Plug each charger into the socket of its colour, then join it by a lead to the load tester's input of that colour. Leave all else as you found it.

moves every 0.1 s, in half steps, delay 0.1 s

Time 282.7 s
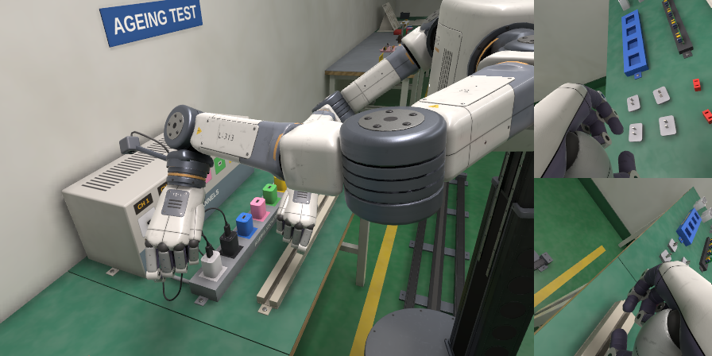C528 R512623403490599503482501402010t518529607i518565608m506543574r490540566l479539559e543585503 L456596360488599502513500599010t517471606i518435607m506457575r490459566l479461560e530540333

R524506489493496467500
R519504489494496475500
R509502495495498486500
hold
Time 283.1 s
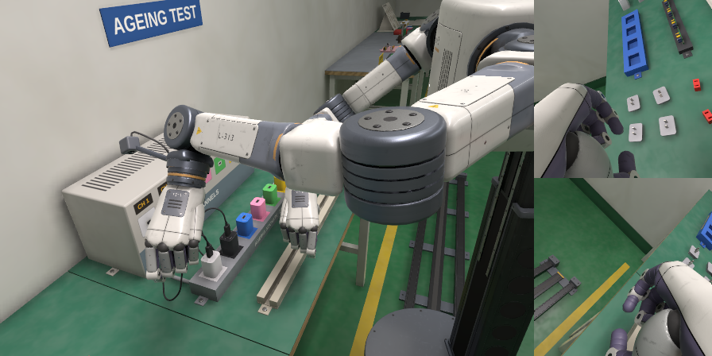C528 R517624400511599499485500401010t518529607i518565608m506543574r490540566l479539559e544587500 L456596360488599502513500599010t517471606i518435607m506457575r490459566l479461560e530540333

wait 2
R500500500
hold
B499496499
B497490497
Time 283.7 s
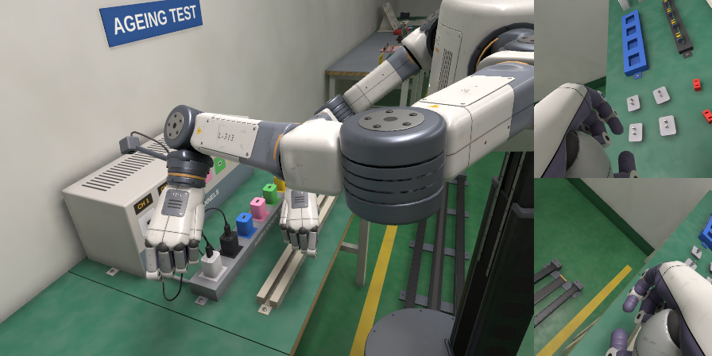C528 R517624400512599498485500401010t518529607i518565608m506543574r490540566l479539559e544587500 L456596360488599502513500599010t517471606i518435607m506457575r490459566l479461560e530540333

B494483495
B492476492
B491469490
B489463489
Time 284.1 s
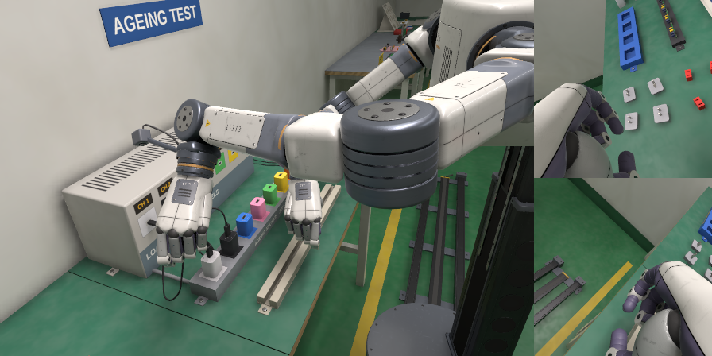C528 R520624410512599498483500401010t518529607i518565608m506543574r490540566l479539559e548587507 L458596371488599502515500599010t517471606i518435607m506457575r490459566l479461560e531540341

B488457487
B487451485
B485446483
B485442482
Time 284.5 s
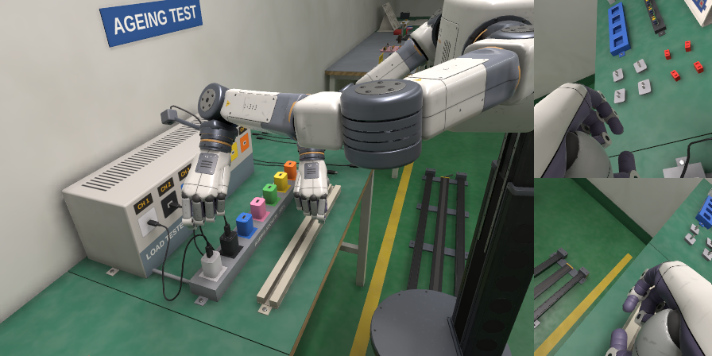C528 R527624432512599497479500402010t518529607i518565608m506543574r490540566l479539559e558587528 L463596396488599502519500598010t517471606i518435607m506457575r490459566l479461560e535540362

L502498501 B485437481
B485434480
B486432479
B487431479
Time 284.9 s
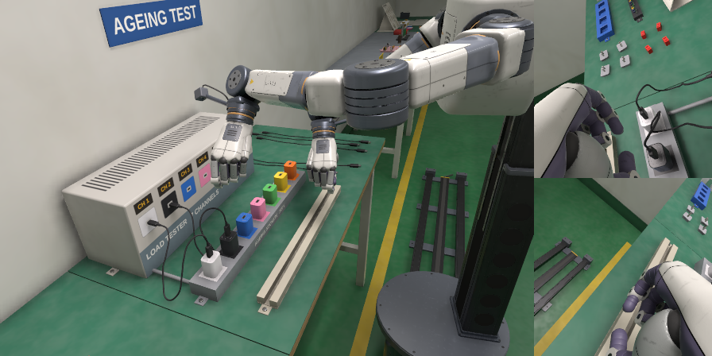C528 R537624465512599497474500404010t518529607i518565608m506543574r490540566l479539559e574587557 L472596432488599503525500597010t517471606i518435607m506457575r490459566l479461560e541540392

B487429479
B488428479
B490430479
B492431479
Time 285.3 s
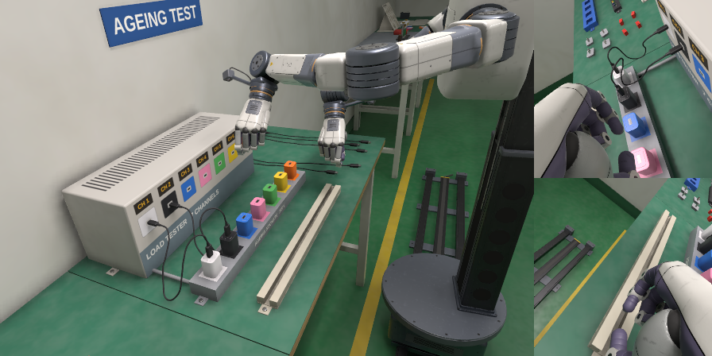C528 R549624500511599496468500405010t518529607i518565608m506543574r490540566l479539559e591587589 L482596472488599504531500595010t517471606i518435607m506457575r490459566l479461560e548540427

B493433480
B494436481
B495440482
B496444483
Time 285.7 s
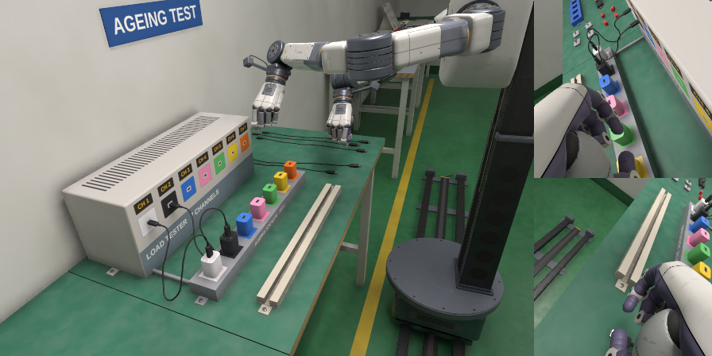C528 R560624533511599495462499408010t518529607i518565608m506543574r490540566l479539559e608587620 L491596509488599504537500593010t517471606i518435607m506457575r490459566l479461560e555540461

B497449484
B498454486
B499461488
B500467491
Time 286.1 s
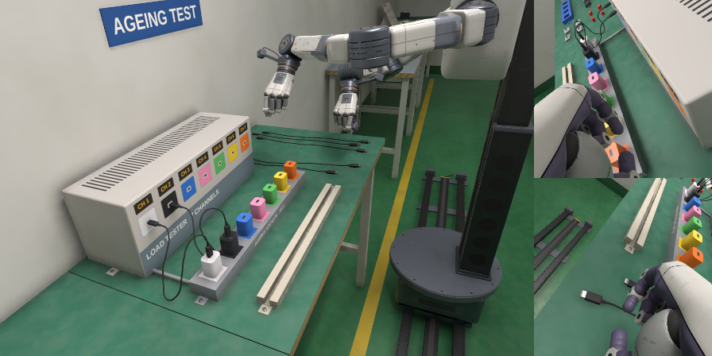C528 R569624558511599494458499409010t518529607i518565608m506543574r490540566l479539559e622587643 L499596537488599505541500591010t517471606i518435607m506457575r490459566l479461560e561540487

B500474492
B500481494
B500488496
hold
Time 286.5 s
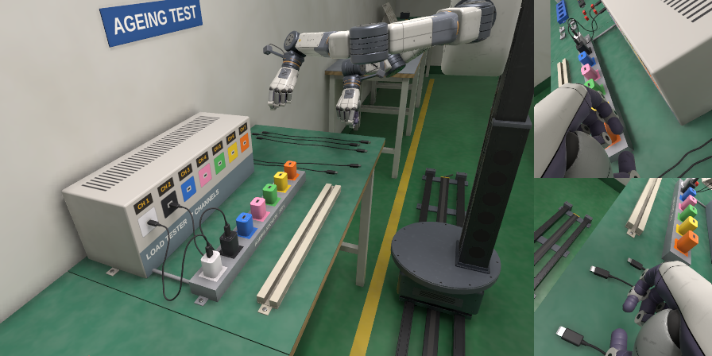C528 R573624570511599494456499410010t518529607i518565608m506543574r490540566l479539559e629587655 L503596550488599505543500590010t517471606i518435607m506457575r490459566l479461560e564540501

hold
hold
hold
hold
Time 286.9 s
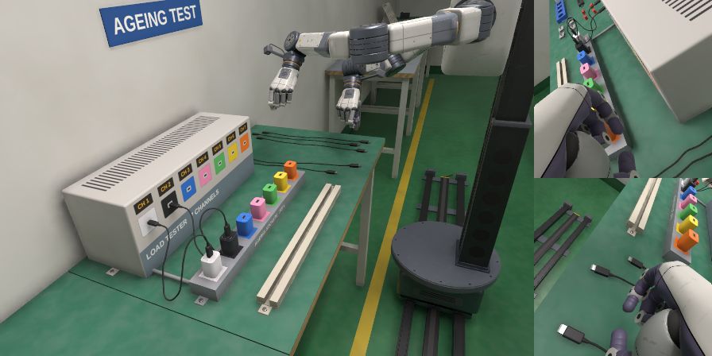C528 R573624569511599494456500410010t518529607i518565608m506543574r490540566l479539559e629587657 L503596550489599505543500590010t517471606i518435607m506457575r490459566l479461560e565540502

hold
R504520501
R507542501
R510564500500498500500
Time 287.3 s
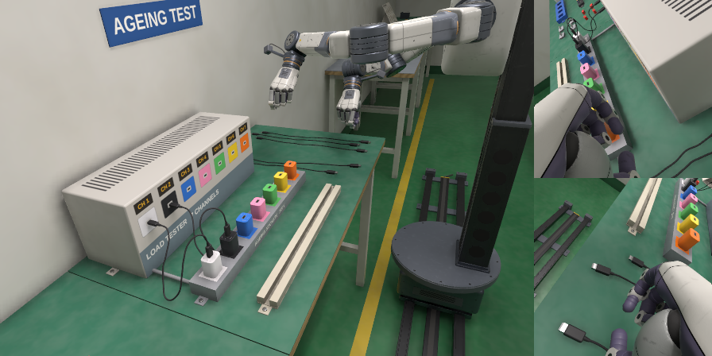C528 R574626570511599494456500410010t518529607i518565608m506543574r490540566l479539559e630588657 L503596551489599505543500590010t517471606i518435607m506457575r490459566l479461560e565540502

R512570501
R512562501
R510548500
R506528499
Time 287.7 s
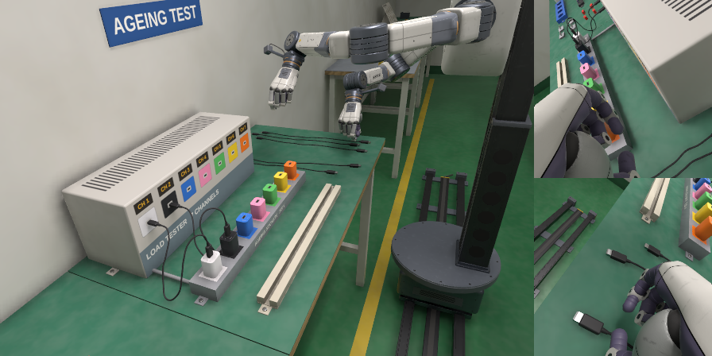C528 R576638570511599494456500410010t518529607i518565608m506543574r490540566l479539559e634593656 L503596551489599505543500590010t517471606i518435607m506457575r490459566l479461560e565540502

hold
hold
hold
R497518500
R493536499
